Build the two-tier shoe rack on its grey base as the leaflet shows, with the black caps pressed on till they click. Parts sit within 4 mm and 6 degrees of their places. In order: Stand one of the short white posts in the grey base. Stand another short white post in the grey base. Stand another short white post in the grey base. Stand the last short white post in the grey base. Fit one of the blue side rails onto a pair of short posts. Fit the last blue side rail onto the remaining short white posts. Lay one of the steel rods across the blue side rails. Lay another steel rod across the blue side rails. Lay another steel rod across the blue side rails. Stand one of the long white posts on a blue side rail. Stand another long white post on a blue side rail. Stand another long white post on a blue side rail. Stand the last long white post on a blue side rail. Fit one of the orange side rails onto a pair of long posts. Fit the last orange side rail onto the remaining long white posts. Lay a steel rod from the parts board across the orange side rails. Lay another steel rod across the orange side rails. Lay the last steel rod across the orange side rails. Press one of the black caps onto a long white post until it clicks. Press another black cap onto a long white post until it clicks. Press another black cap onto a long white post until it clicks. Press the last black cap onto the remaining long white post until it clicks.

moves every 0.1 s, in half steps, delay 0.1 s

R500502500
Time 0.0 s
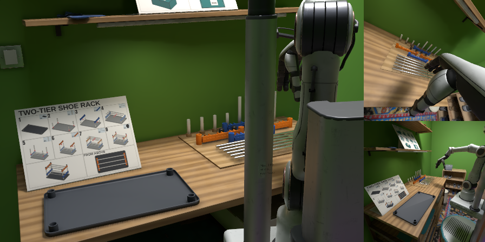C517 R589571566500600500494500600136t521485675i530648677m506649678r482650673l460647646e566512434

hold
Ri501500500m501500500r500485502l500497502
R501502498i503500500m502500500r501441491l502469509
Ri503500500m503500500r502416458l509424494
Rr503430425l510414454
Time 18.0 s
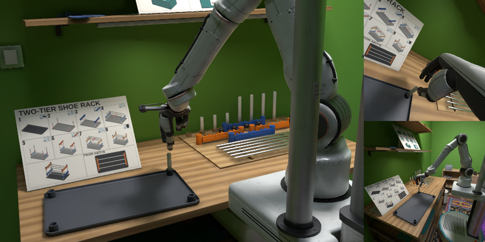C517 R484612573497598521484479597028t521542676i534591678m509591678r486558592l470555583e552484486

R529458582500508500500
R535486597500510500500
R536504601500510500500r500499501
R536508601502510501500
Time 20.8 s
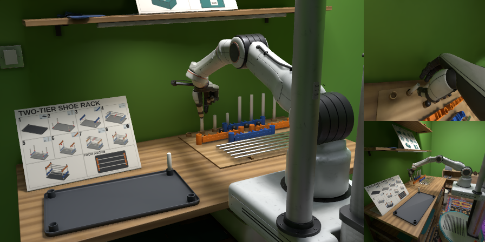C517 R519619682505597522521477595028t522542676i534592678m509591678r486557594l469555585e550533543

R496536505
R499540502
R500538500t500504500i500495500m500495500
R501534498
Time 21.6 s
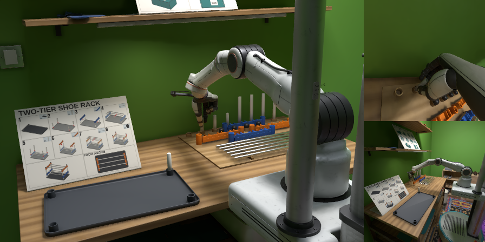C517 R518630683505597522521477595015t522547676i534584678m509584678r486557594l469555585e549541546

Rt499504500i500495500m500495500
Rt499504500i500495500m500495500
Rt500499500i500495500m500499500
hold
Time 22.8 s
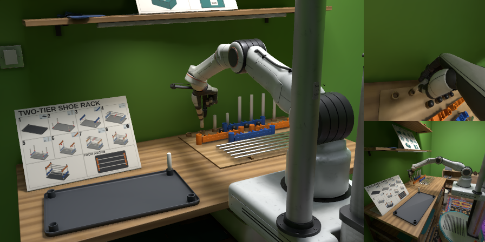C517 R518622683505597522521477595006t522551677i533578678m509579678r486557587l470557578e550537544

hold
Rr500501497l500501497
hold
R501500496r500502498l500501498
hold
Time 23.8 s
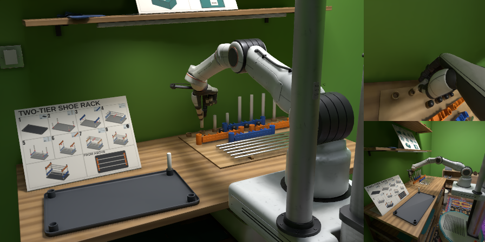C517 R518622683505597522521477595006t522551677i533578678m509579678r485560580l469559573e549537544

R495452442500502500500
R493480414498504499500t499509498i500496499m500495498r500501499
R491496395498504499500t499510497l500500499
R489500388498504499500
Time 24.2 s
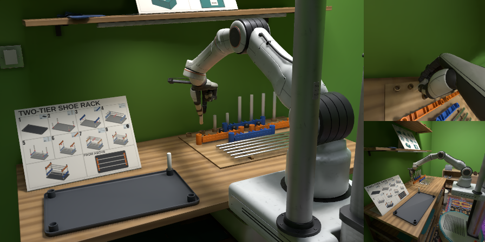C517 R517614672505597523523477594006t522551677i534578678m509579678r485560580l469559573e550521537

R489504388496504499500t500510497m500494497
R489508386496506499500
R491508386496506499500
R489508386496504499500
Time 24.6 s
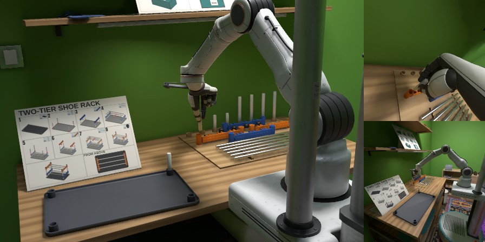C517 R514614645506597523527477593005t521552677i534577678m509579678r486561579l468559572e549505524

R489506386494504500500
R491508386494506500500
R491506386
R489506388496504499500
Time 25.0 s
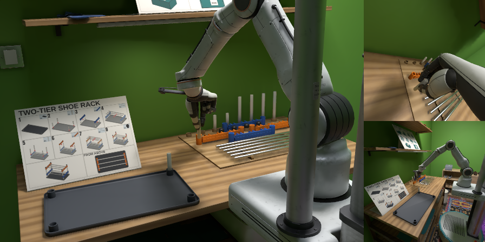C517 R512615620506598521530478593005t521552677i534577678m509579678r486561579l468559572e549495511

R489508388496506499500
R489508388496506499500
R489508386494504498500
R491506386494504500500
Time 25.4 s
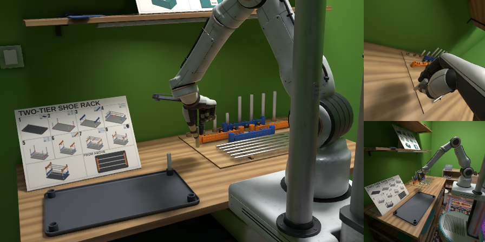C517 R509615596507598521533478592005t521552677i534577678m509579678r486561579l468559572e550489499

R491508386496504501500
R489506388496506499500
R489508386
R489508388494504500500
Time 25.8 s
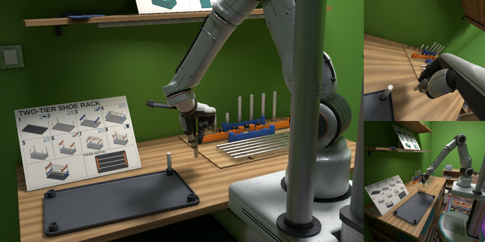C517 R507616572508598520536478591005t521552677i534577678m509579678r486561579l468559572e551485488

R489508386494504500500
R489506386494504500500
R489508386494506498500
R489506386
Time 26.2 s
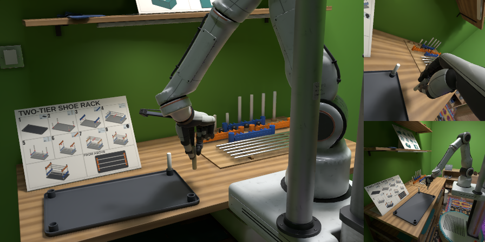C517 R505616548508598519539480590005t521552677i534577678m509579678r486561579l468559572e552482479

R489510388496504501500
R489514392496504501500
R494526419494504500500
R496538451
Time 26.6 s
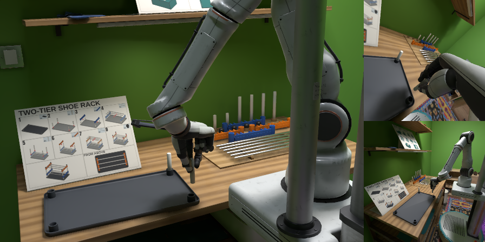C517 R503618524509598519541479589005t521552677i534577678m509579678r486561579l468559572e551482471

R499532477
hold
hold
hold
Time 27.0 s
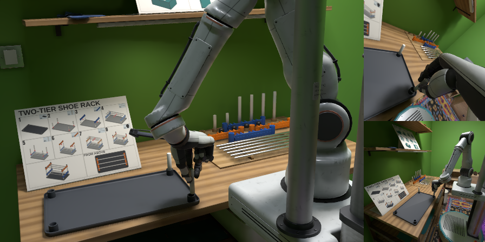C517 R502623520509598517542481589005t521552677i534577678m509579678r486561579l468559572e547483470

Rt501510497
hold
hold
R501504502
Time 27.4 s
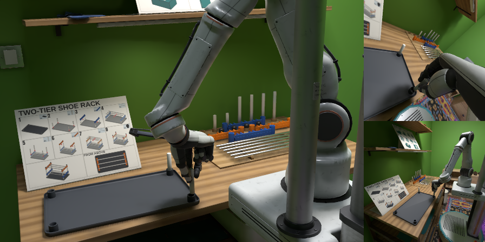C517 R502623520509598516542482589005t522552677i534577678m509579678r486561579l468559572e547483470

hold
hold
hold
R500502500499500502500
R498506501499500504500
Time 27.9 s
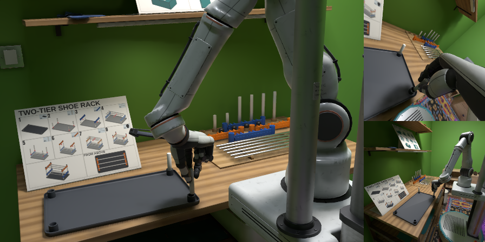C517 R502623520509598516542482589005t522552677i534577678m509579678r486561579l468559572e547483470

R499520502
R501534502
R502536501
R502528501
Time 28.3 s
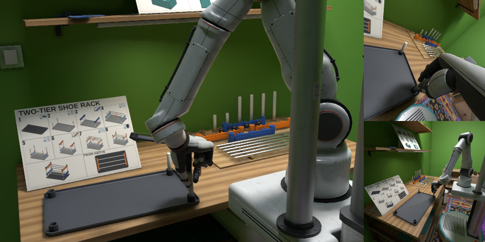C517 R502628520508599515542483589005t522552677i534577678m509579678r486561579l468559572e544485471

R502516501
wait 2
Rt501507498i499497499m499496499
Rt500502499i500499499m500499499
Rt500499500i500501500m500501500
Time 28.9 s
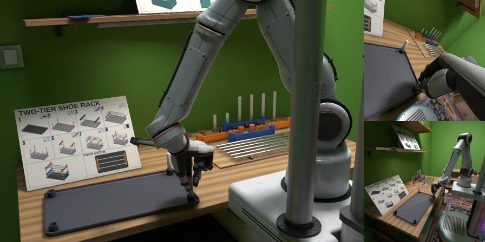C517 R502630520508599515542483589005t522552676i534577678m509579678r486561579l468559572e541486471

Rt500499500i500501500
Rt500498500i500502500m500502500
Rt500498500i500503500m500502500
Rt500494500i500508500m500507500r500499502l500499502
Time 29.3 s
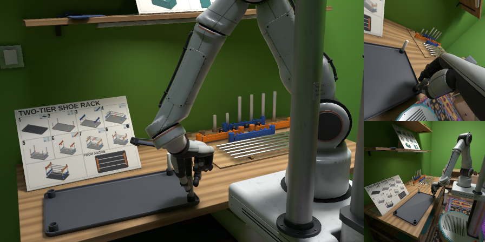C517 R502631520508599515542483589009t522550677i534579678m509581678r486561579l468559572e541486471

Rt500494500i499509500m500507500
Rt500497500i499506500r500497508l501497507
Rr500498506l501499504
R502496501l502498507
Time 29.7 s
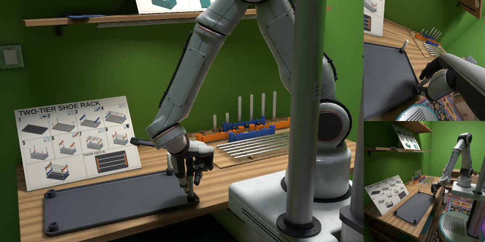C517 R502631520508599515542483589022t522544677i534588678m509588678r486559583l468558575e541486471

R502470501r500500503l501499506
R502440501t500497500i500503500m500502500r500500503
R503414503m500503500r500500503
R507402512i500503500r500500503l501500502
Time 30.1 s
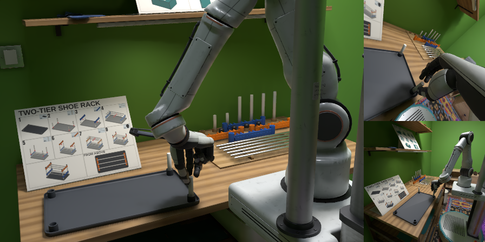C517 R502622520507599515542483589025t522543677i533590678m509590678r486558590l469556583e547483471

R510408541500498500500r500500503
R516428570500496500500t500499500
R522462592500496500500r500499502
R524488606502494499500
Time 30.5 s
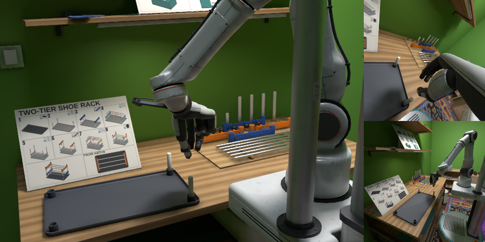C517 R503605528507599515541484590028t522542676i533592678m509592678r486558593l470556585e564478470

R525504610504494499500
R526506613504494499500
R527508611506494500500
R526510613506494500500
